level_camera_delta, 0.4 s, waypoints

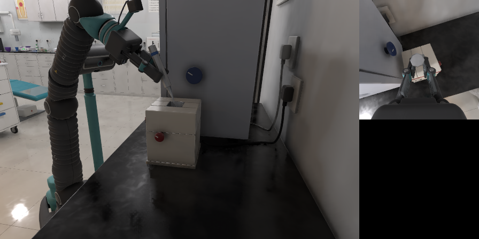R -49 84 541, 76 58 -29, -42 9 -90, 17. Camera 1242, 0 35 94, 100 -1 0

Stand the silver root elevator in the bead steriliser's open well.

R514530498504500517484
